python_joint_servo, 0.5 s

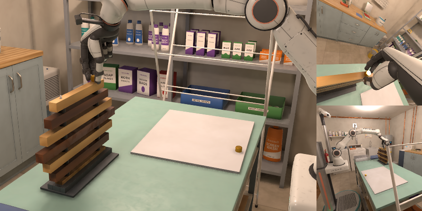R joints -2 38 57 -45 69 29, 840 -42 310, -1 0 -100, 79 -61 -1, 25, tips 22 43 177, 34 89 178, 8 89 177, -14 61 79, -31 59 72. Torso joints 575. Base. Camera 221 1047 664, 32 -88 -34, -94 -35 2
arm.servo_j([-0.033, 0.668, 0.987, -0.794, 1.198, 0.512])
arm.gripper.move(0.025)
arm.move_thumb(0.022, 0.043, 0.177)
arm.move_index(0.034, 0.089, 0.178)
arm.move_middle(0.008, 0.089, 0.177)
arm.move_ring(-0.014, 0.061, 0.079)
arm.move_little(-0.031, 0.059, 0.072)
torso.move(0.575)
base.move(0.000, 0.000, 0.000)

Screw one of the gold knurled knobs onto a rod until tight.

arm.servo_j([0.104, 0.610, 1.078, -0.152, 0.940, -0.393])
arm.move_thumb(0.021, 0.043, 0.177)
arm.move_index(0.034, 0.090, 0.178)
arm.move_middle(0.008, 0.089, 0.178)
arm.move_ring(-0.014, 0.058, 0.088)
arm.move_little(-0.031, 0.056, 0.082)
